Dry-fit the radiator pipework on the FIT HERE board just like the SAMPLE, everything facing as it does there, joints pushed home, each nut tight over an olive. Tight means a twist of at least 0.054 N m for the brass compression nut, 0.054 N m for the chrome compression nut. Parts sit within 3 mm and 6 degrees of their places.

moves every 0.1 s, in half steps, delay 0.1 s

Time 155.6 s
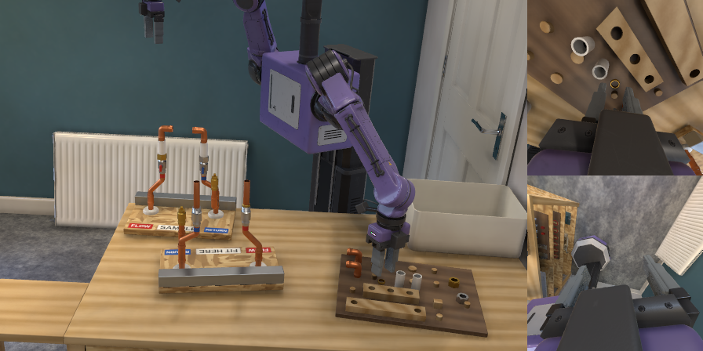C525 R409621786500600500452500588094e490575766 L585714579500600500415500448032e545603625

L500534500
L500518500
L500508500
hold
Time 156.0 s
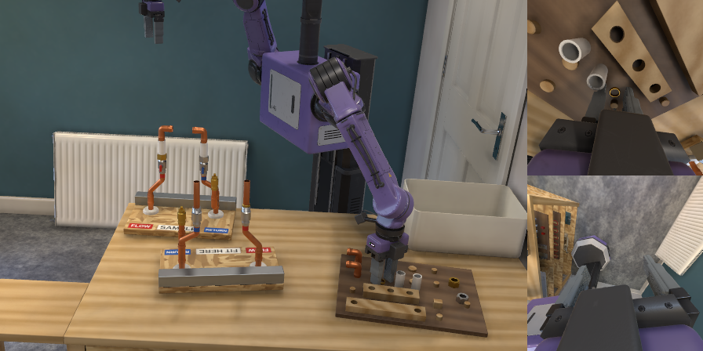C525 R409621786500600500452500588094e490575766 L585720579500600500415500448032e546605623

hold
L500500500500500500468
hold
hold
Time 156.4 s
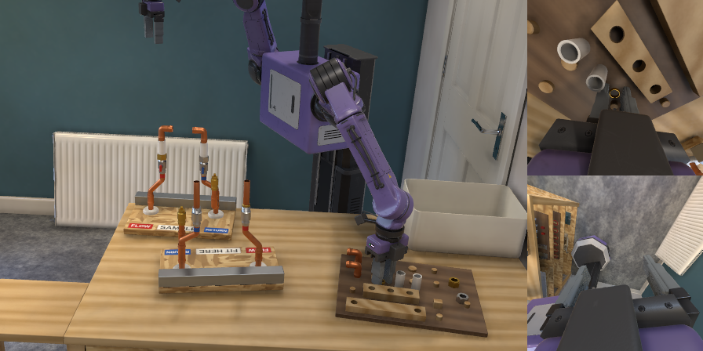C525 R409621786500600500452500588094e490575766 L585720579500600500415500448018e546605623

hold
L500498500
L500488500
L497472500
L494440498e477474525
L484412495
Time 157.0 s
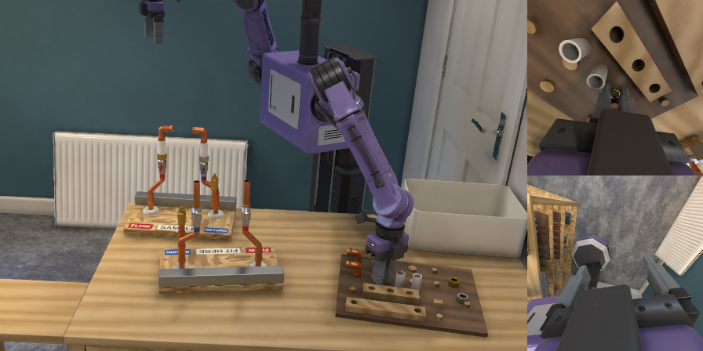C525 R409621785500600500452500588094e490575766 L584718579500600500415500448018e545603625

L460388487
L431376482500502500500
L407374478
L388376477
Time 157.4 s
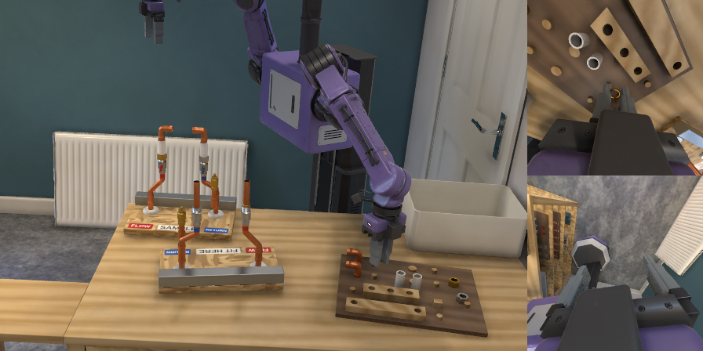C525 R409621786500600500452500588094e490575766 L579703577500600499415500448018e540597631

L375382480501502498500e442472572
L366388483503504500500e447478568
L358396490e452484564
L353402493502504501500e462486559
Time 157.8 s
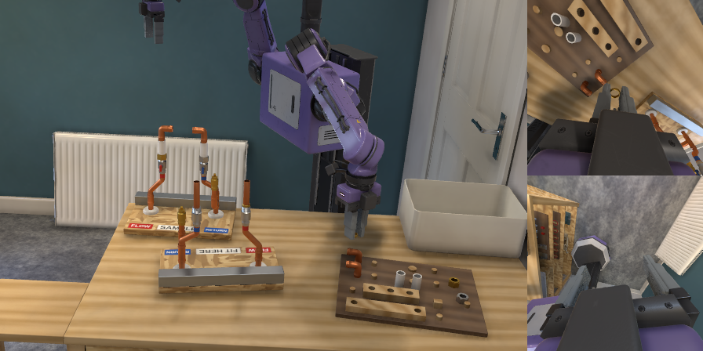C525 R409621786500600500452500588094e490575766 L558681573501600500414500449018e528590646

L350406498e467488555
L347412501e470492547
L344416506502504501500e473498540
L341424509
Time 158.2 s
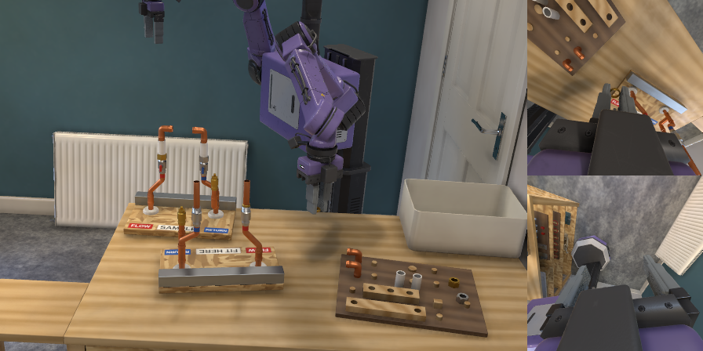C525 R409621786500600500452500588094e490575766 L536667572501600500413500450018e524589653

L336430513502504501500
L334438516
L331446520499504502500
L330458521e473528493
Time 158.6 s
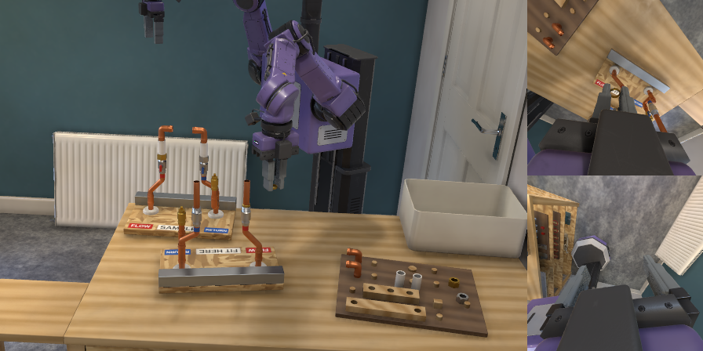C525 R409621786500600500452500588094e490575766 L511655574501600500412501452018e520590657

L329476520e468542479
L334494516e466556465
L362508512
L398516507
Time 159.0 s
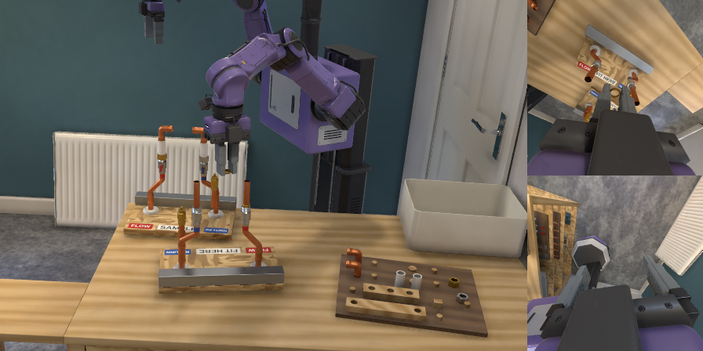C525 R409621786500600500452500588094e490575766 L483649577501600499412501453018e516596655

L440514503
hold
hold
hold
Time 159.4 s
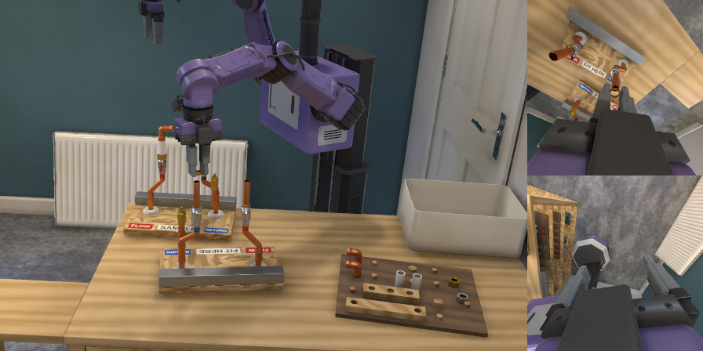C525 R409621785500600500452500588094e490575766 L470652578501600500412500453018e513602650

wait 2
L498506503502500501500
L497514508
L497520508
L496524505
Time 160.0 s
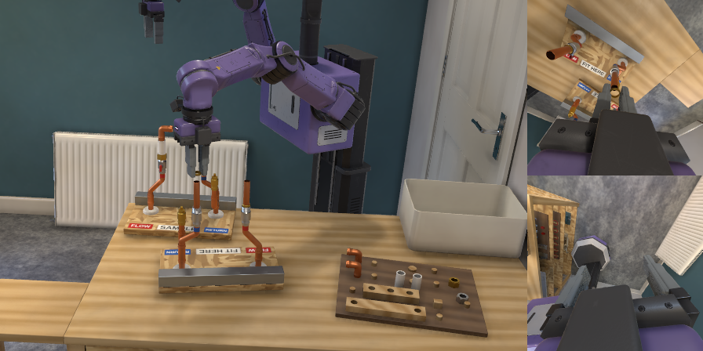C525 R409621786500600500452500588094e490575766 L469652578500600500412500453018e513602650

L499526502
L500528500
L500530500
L500534500
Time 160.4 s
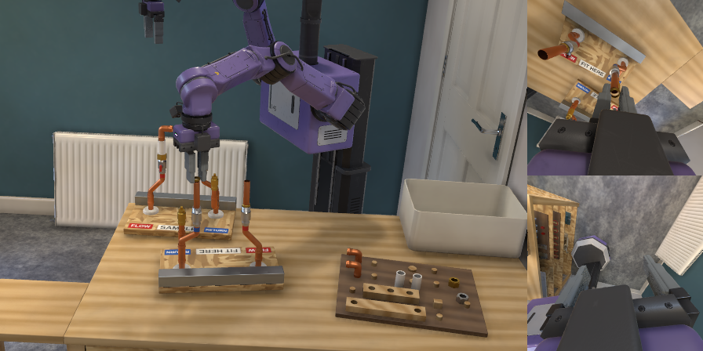C525 R409621786500600500452500588094e490575766 L469657579500600500412500453018e512602651

L500542500
L500550500
L503556500
L501556498
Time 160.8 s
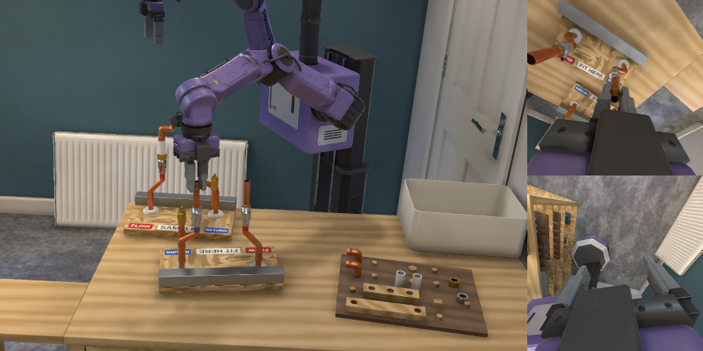C525 R409621786500600500452500588094e490575766 L469663579500600500412500453018e510604652

L501552498e485520504
L500544500
L500528500
L500514500500500500500
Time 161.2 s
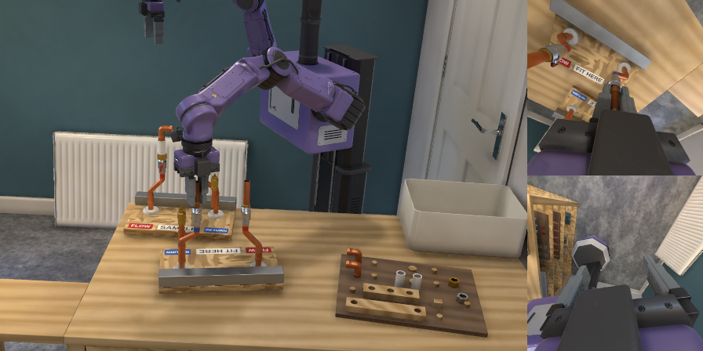C525 R409621786500600500452500588094e490576766 L469672579500600500412500453018e508607652

hold
hold
hold
L500502500500500500520
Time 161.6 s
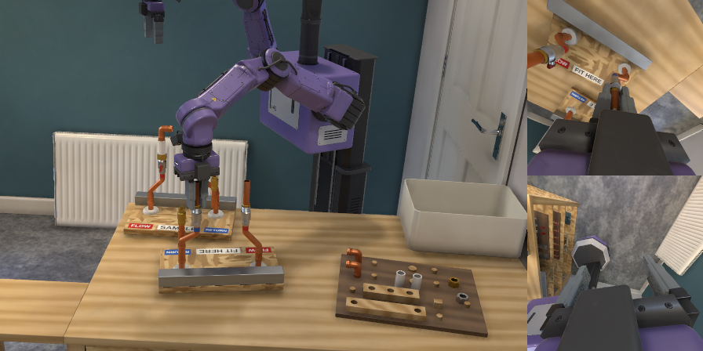C525 R409621786500600500452500588094e490576766 L469673579500600500412500453018e508607652

hold
hold
hold
L502496501
L502488501
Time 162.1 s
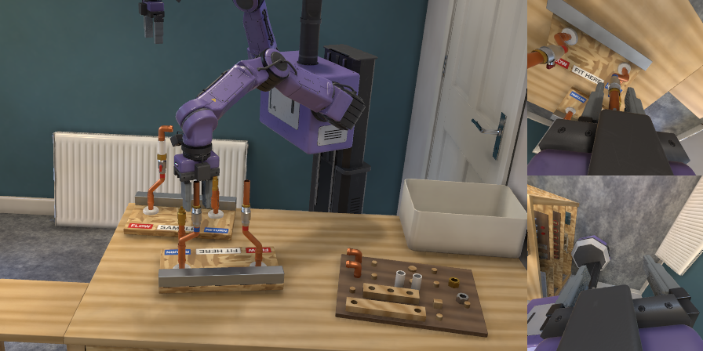C525 R409621786500600500452500588094e490576766 L469674579500600500412500453038e508607652

L500472500
L500444500
L500414500
L502382501
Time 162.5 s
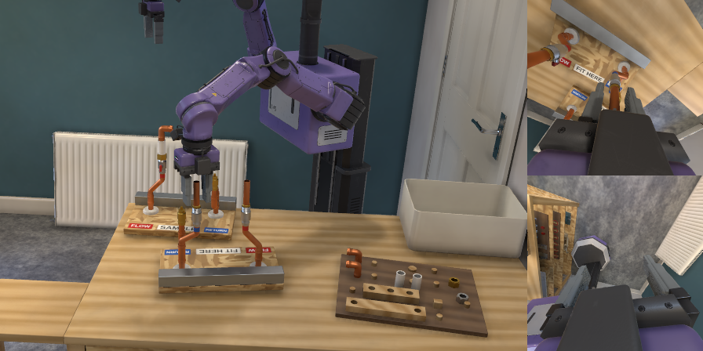C525 R409621786500600500452500588094e490576766 L469668579500600500412500453038e509606652

L509364502
L540362500501498498500e539456494
L574378500501496498500e542444511
L616414498501494498500e541434533
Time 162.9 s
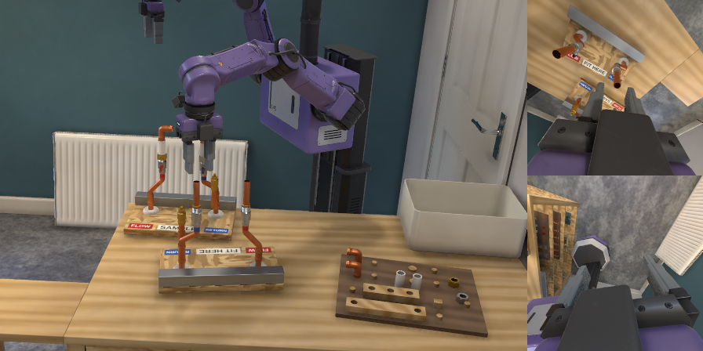C525 R409621786500600500452500588094e490576766 L472647579500600500412500453038e514600651

L644454500500494500500e540434550
L660490502500492500500e535442553
L666516501500492500500e530454547
L666534501501492498500e525464536
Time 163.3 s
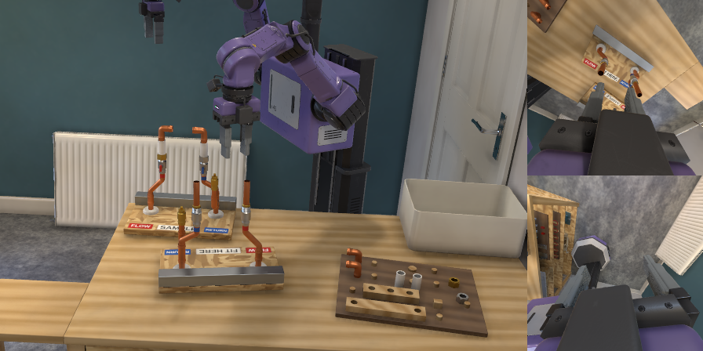C525 R409621786500600500452500588094e490576766 L498640579499600500414499449038e522588659

L664546500501492498500e522474524
L663554501501490498500e520480513
L662560500501490498500e520486503
L660564502500490497500e522490491
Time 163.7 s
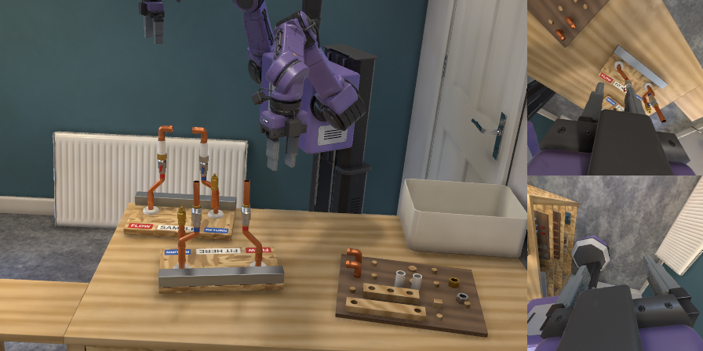C525 R409621786500600500452500588094e490575766 L521646579499600501416500445038e525584662

L658568502500490497500e523494479
L656572501498490499500e525496469
L654574500498490499500e528500459
L654576500498490499500e534504448
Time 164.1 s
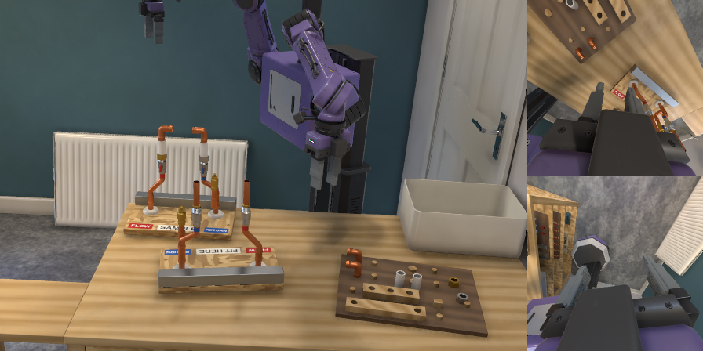C525 R409621786500600500452500588094e490575766 L546657579499600501420500441038e529583659

L653580501500490497500
L650582502500490497500
L650584502500490497500
L649586501500490497500
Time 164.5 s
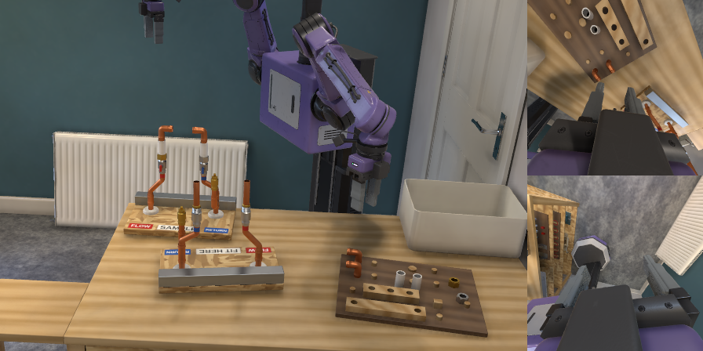C525 R409621786500600500452500588094e490575766 L573671579499600501423500436038e538584647

L649588501500492497500e570528422
L648590502500492497500e575536421
L646590501498492499500e581544423
L644594500498492499500
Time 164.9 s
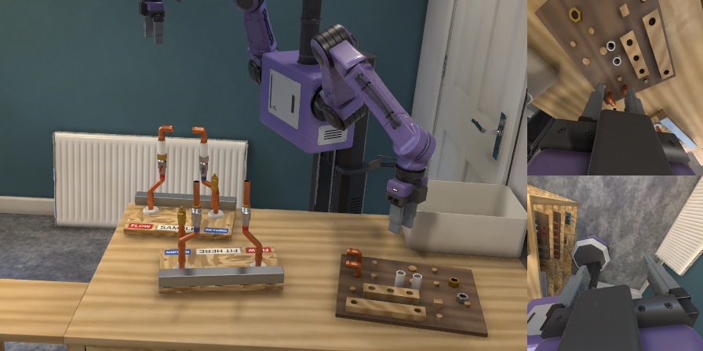C525 R409621786500600500452500588094e490575766 L594684579499600501426500433038e547587638

L642596500497494498500
L639598501498494496500
L630598502
L608584502
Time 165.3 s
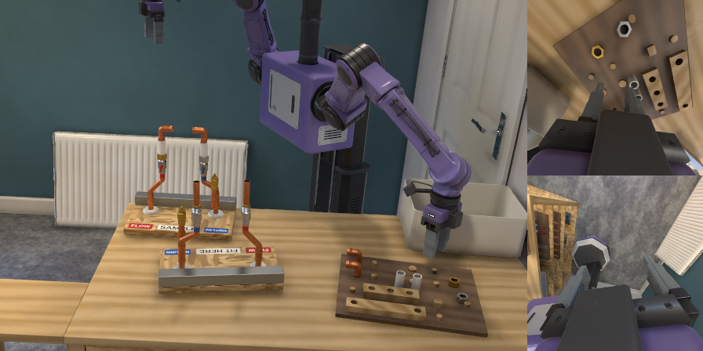C525 R409621786500600500452500588094e490575766 L619701579499600501429500430038e567599624

L579564501
L546538502
hold
hold
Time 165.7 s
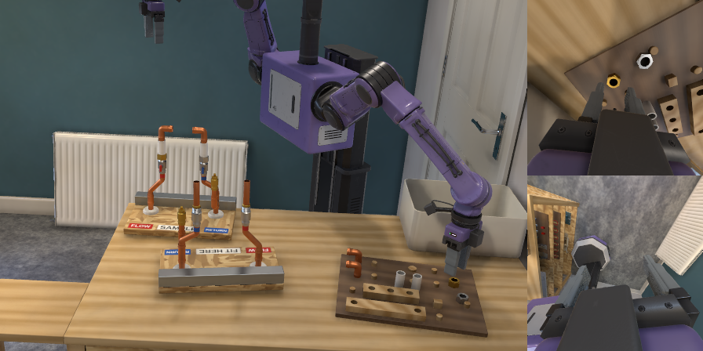C525 R409620785500600500452500588094e490575766 L629710580500600501429500429038e575605621

hold
L500500500500500500500
hold
hold
hold
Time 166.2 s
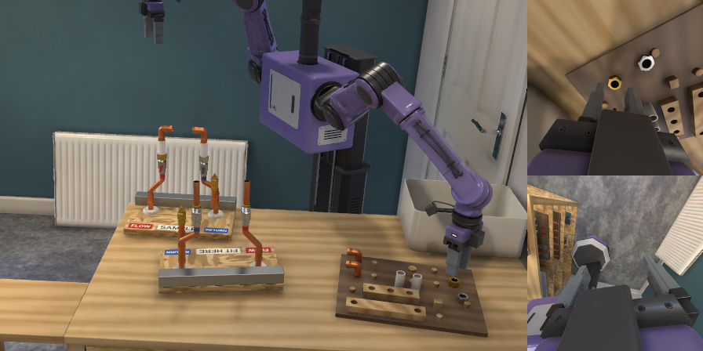C525 R409621786500600500452500588094e490575766 L630710580500600500429500429038e575606621

L500512500500498500500
L502526501
L502542501
L503550500
L500546500
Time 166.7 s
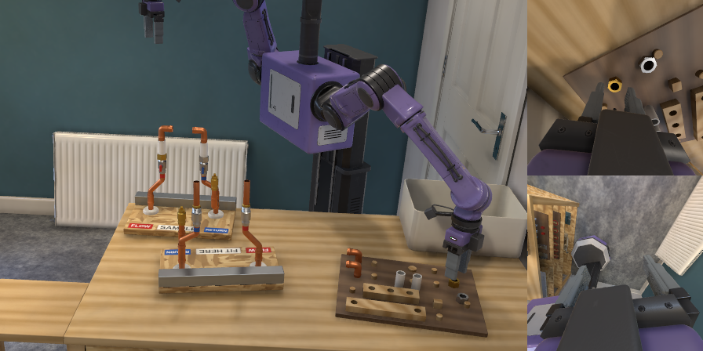C525 R409621786500600500452500588094e490575766 L630714580500600500430500429038e577609620

L498534499
L500518500
hold
L500502500
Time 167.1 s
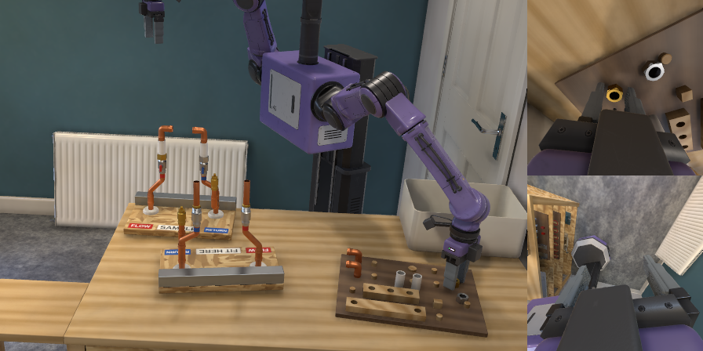C525 R409621786500600500452500588094e490575766 L630720580500600500430500429038e578611619

hold
hold
L500500500500500500462
hold
hold
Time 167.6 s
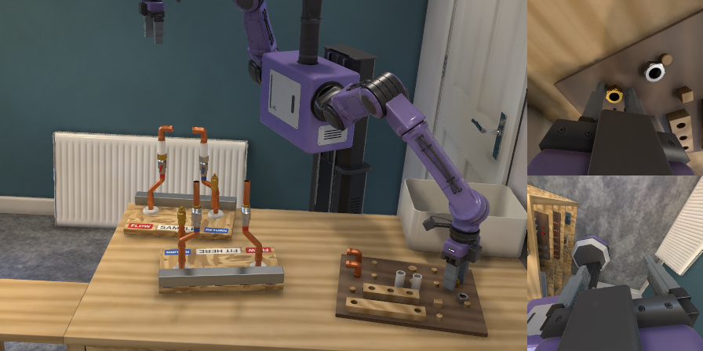C525 R409621786500600500452500588094e490575766 L630720580500600500430500429024e578611619

hold
L497488500500498500500
L494468501500494500500
L477436501500488500500
L450402503500480500500
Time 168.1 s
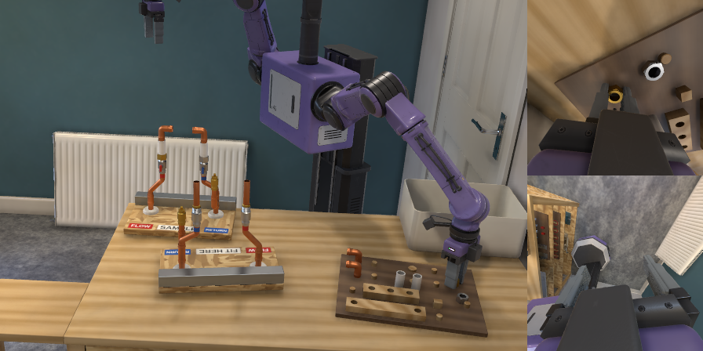C525 R409621785500600500452500588094e490575766 L629718580500600500431500428024e578610619

L419380505500472500500
L394374506500464500500e392422549
L375382507502460501500e381432556
L362394508502456501500
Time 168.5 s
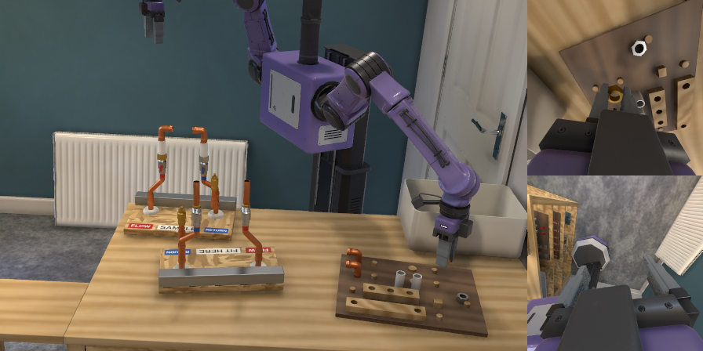C525 R409621786500600500452500588094e490575766 L619701580501600499441500419024e566598625

L355404507502454501500
L351410507502450501500
L345414507502450501500
L344418509502448501500
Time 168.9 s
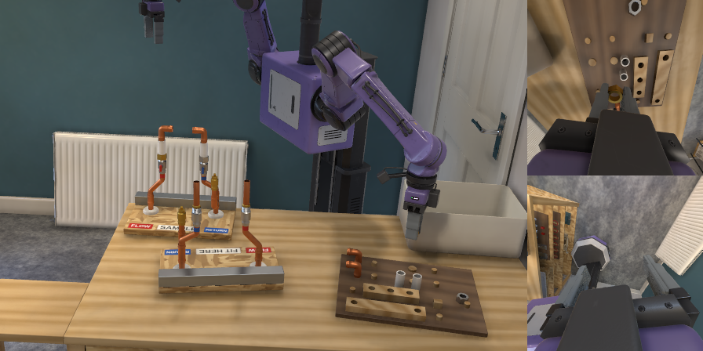C525 R409621785500600500452500588094e490575766 L596685581501600499464500407024e546590635

L340422508502448501500e407488583
L340428508502448501500e415496581
L338432507500448503500e425502579
L338436507500450503500e437504575
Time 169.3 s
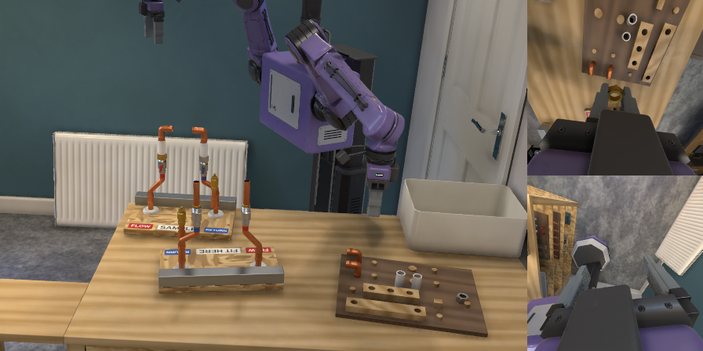C525 R409621786500600500452500588094e490575766 L568670582501600500496500400024e527587652

L335438507500452503500e448506571
L334440509502454501500e456508562
L332444508502456501500e462512554
L332448508502458501500e468514543
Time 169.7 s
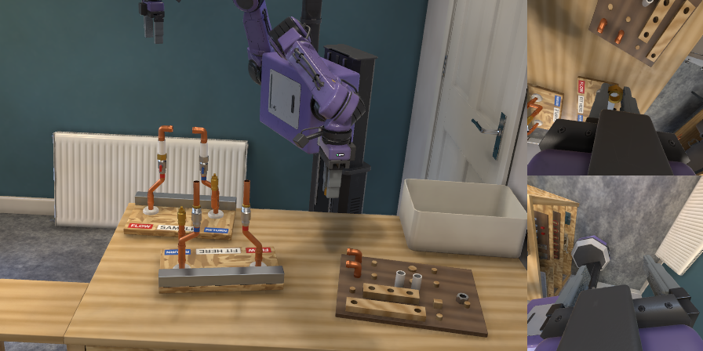C525 R409621786500600500452500588094e490575766 L544661583500600499520499402024e520588661

L331456507502462501500
L331462507500468503500
L348472507500476500500
L378482507499486502500
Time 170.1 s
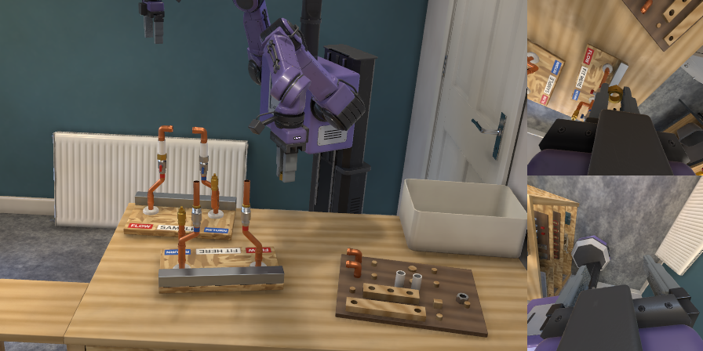C525 R409621786500600500452500588094e490576766 L517654584501600500541500409024e515590667

L419492505
L456498502
hold
hold
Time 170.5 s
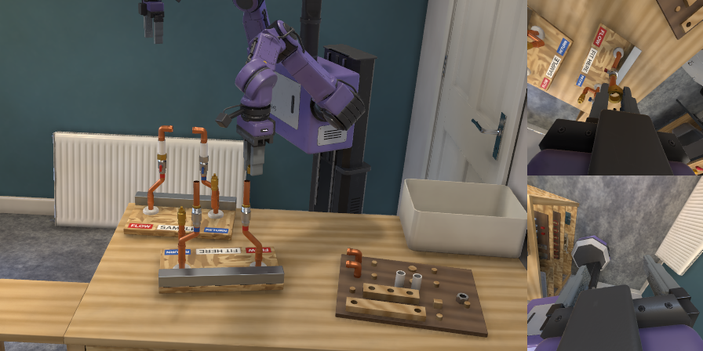C525 R409621786500600500452500588094e490575766 L501651584500600500546499411024e513592668

hold
hold
L492506497e493508492
L488514493503500500500e491512488
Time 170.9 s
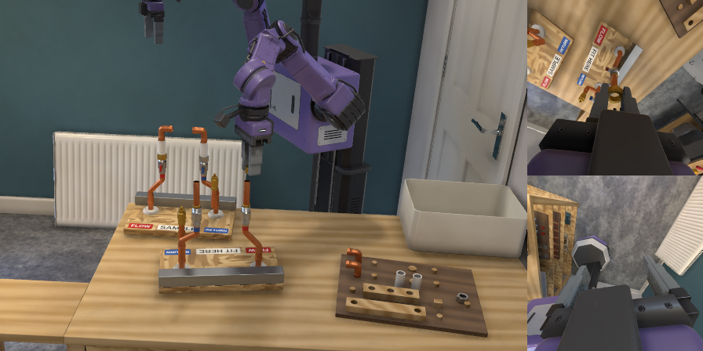C525 R409621786500600500452500588094e490575766 L500651584500600500546500411024e513592667

L488522493
L491526496
L496528499
L499526502
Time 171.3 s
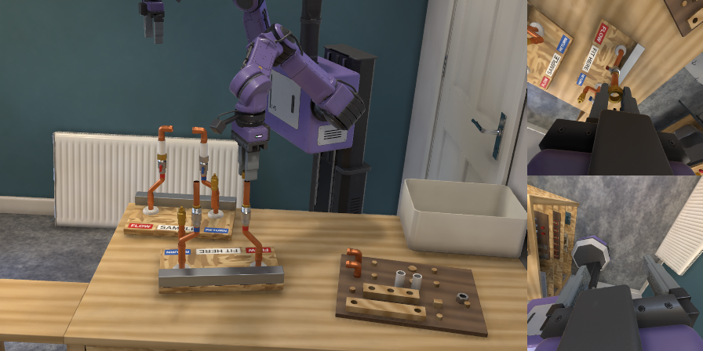C525 R409621785500600500452500588094e490575766 L498655583500600501547501411024e512594666

L502530501
L500536500
L500546500
L500552500
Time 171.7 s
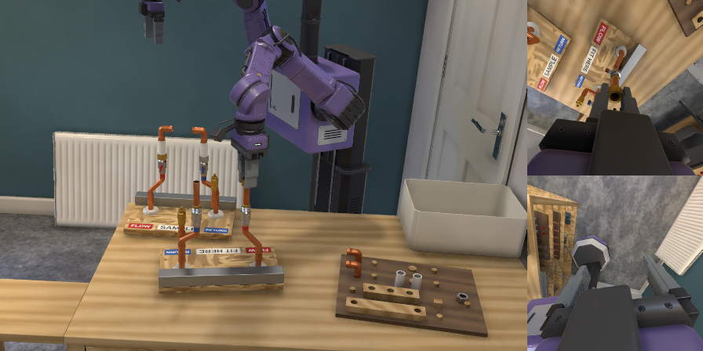C525 R409621786500600500452500588094e490575766 L498661583500600501547501411024e510596665

L500556500e481524499
L500558500
L500552500
L500546500
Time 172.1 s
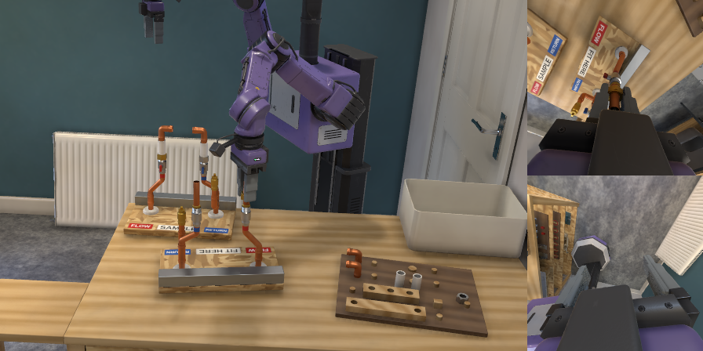C525 R409621786500600500452500588094e490575766 L498670583500600501546501411024e507600665

L500528500
hold
hold
hold
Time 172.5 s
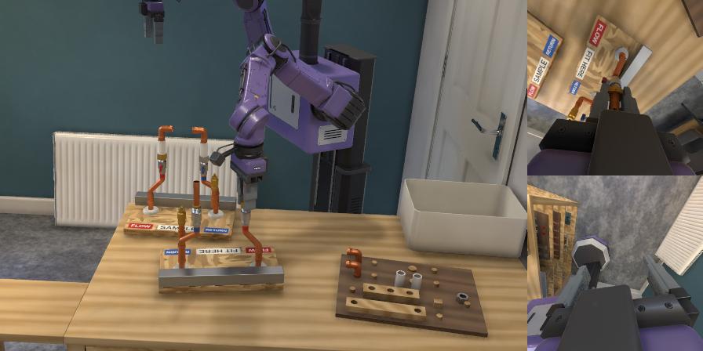C525 R409621786500600500452500588094e490575766 L498674583500600501546501411024e507601665

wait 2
L500504500500548500500
L501504498500596500500e504496498
L501504498500636500500
L501504498500650500500e506494495
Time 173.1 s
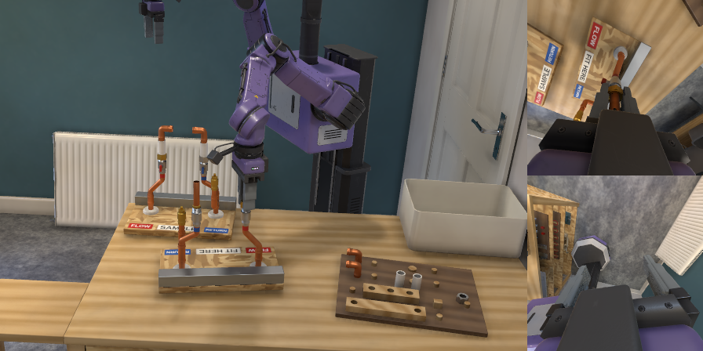C525 R409621786500600500452500588094e490575766 L499674583500600500519500402024e507600664

L500504497500654500500
L500504497500654500500e509490494
L500504497500654500500
L500504497500654500500e511488496
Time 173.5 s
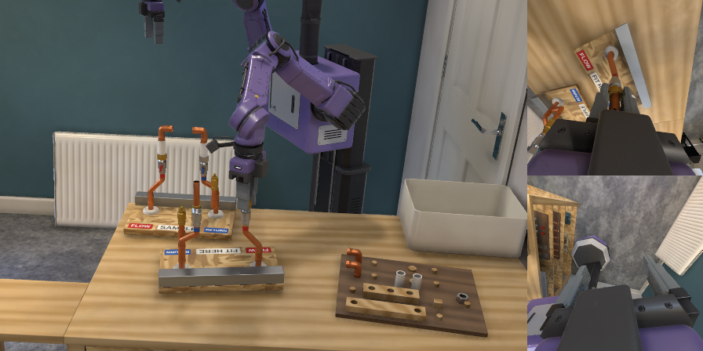C525 R409621786500600500452500588094e490575766 L498674583500600500447500415024e509598664

L500504497500654500500
L498504499500654500500e514488495
L498504499500654500500
L498504499500654500500e516486495
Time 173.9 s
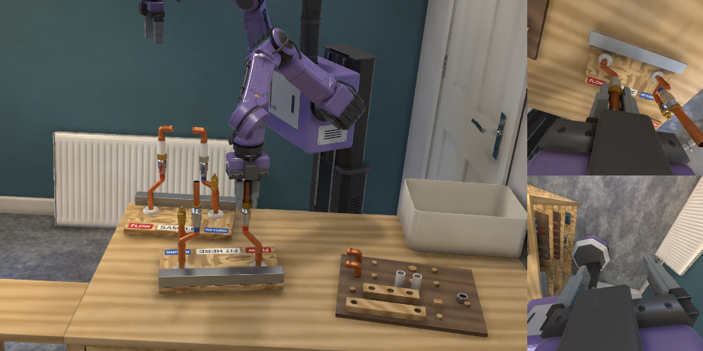C525 R409621786500600500452500588094e490575766 L498674583500600500401500486024e511596663

L498504499500654500500
L498504499500654500500e519482491
L498504499500654500500
L500504500500654500500e523480489
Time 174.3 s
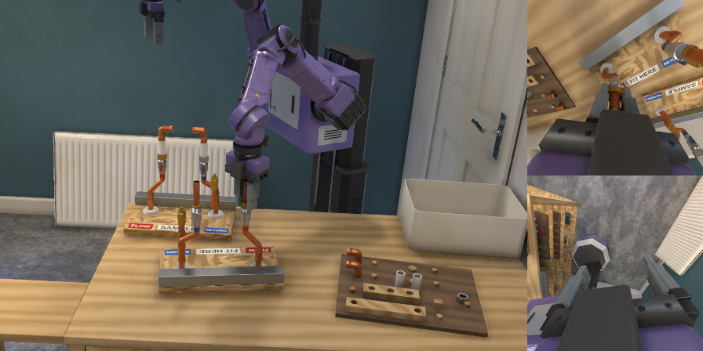C525 R409621786500600500452500588094e490575766 L498674583500600500425500566024e514593662

L500504500500654500500
L500504500500654500500e530480487
L500504500500656500500
L500504500500656500500e536480482
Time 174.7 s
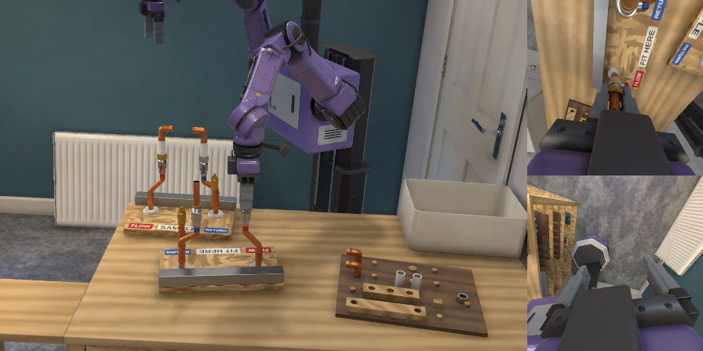C525 R409621786500600500452500588094e490575766 L498674583500600499501501600024e518590660

L500504500500654500500
L500504500502648501500e538482479
L500504500502622501500
L500502500502592501500
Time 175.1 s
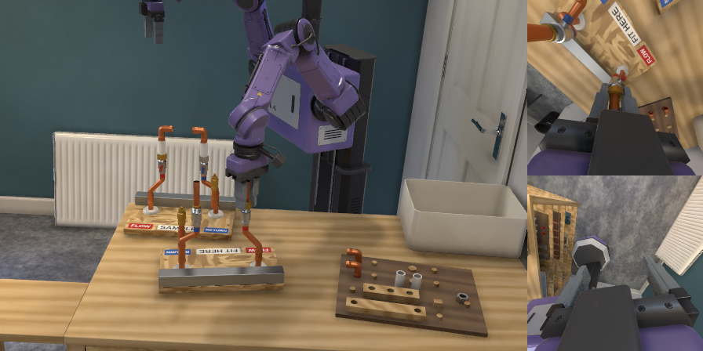C525 R409621786500600500452500588094e490575766 L498674584500600500583500556024e526586656

L500502500500566500500
L500502500500556500500
L500502500500552500500
L500502500500550500500e514498491
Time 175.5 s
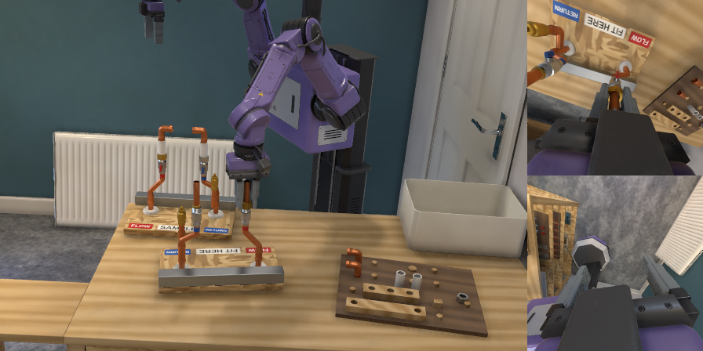C525 R409621786500600500452500588094e490575766 L498674584500600500597500523024e528585654

L500502500500536500500
hold
hold
hold
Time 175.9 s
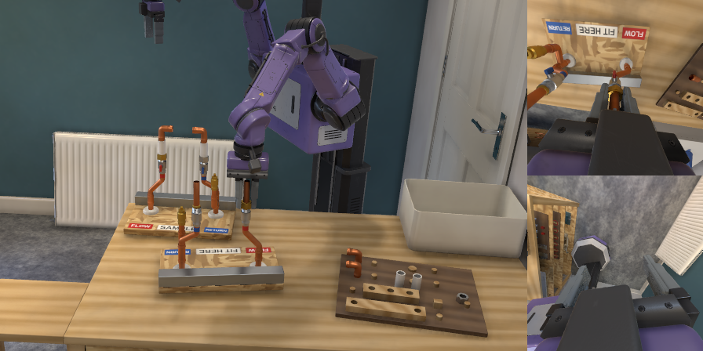C525 R409621786500600500452500588094e490576766 L498674584500600500600500500024e531585653

hold
L500502500502500501514
hold
hold
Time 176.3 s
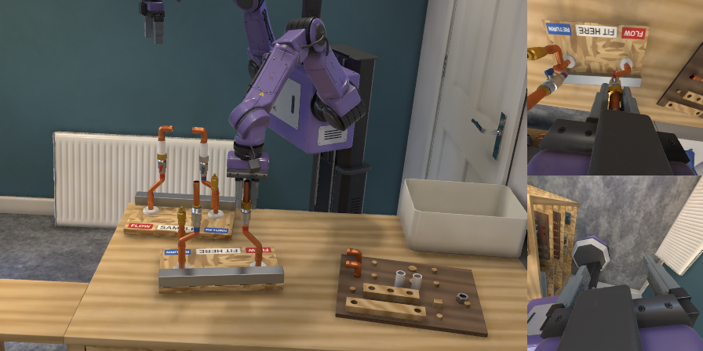C525 R409621786500600500452500588094e490576766 L498674584499600500600501500038e531585653

hold
L500500500500474500500
L500500500498428499500
L498500499498384499500e458512523
